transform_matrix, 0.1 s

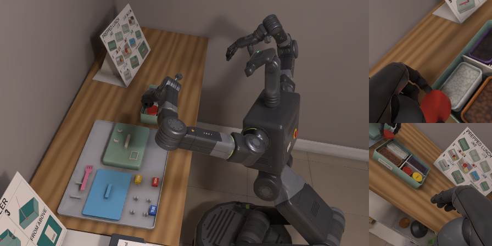R 311 -274 283, 0 -1 -100, 94 34 0, 96, tips 15 -12 123, 21 106 124, 4 106 125, -13 107 122, -28 104 102. L 571 81 102, -3 -17 -98, -100 8 2, 31, tips 15 -16 124, 15 -79 125, 6 -45 62, -10 -42 56, -22 -42 51. Base. Camera -129 1528 1321, 27 -73 -62, -89 -44 12
right matrix: -0.338 0.941 0.000 0.311 0.941 0.338 -0.006 -0.274 -0.005 -0.002 -1.000 0.283; gripper: 0.096; thumb: 0.015 -0.012 0.123; index: 0.021 0.106 0.124; middle: 0.004 0.106 0.125; ring: -0.013 0.107 0.122; little: -0.028 0.104 0.102
left matrix: -0.076 -0.997 -0.030 0.571 -0.982 0.080 -0.172 0.081 0.174 0.016 -0.985 0.102; gripper: 0.031; thumb: 0.015 -0.016 0.124; index: 0.015 -0.079 0.125; middle: 0.006 -0.045 0.062; ring: -0.010 -0.042 0.056; little: -0.022 -0.042 0.051
base: 0.000 0.000 0.000

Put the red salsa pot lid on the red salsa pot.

right matrix: -0.338 0.941 -0.001 0.311 0.941 0.338 -0.005 -0.274 -0.005 -0.002 -1.000 0.282
left matrix: -0.170 -0.984 -0.049 0.570 -0.967 0.176 -0.187 0.025 0.193 0.015 -0.981 0.101; gripper: 0.015; thumb: 0.016 -0.030 0.122; index: 0.016 -0.065 0.123
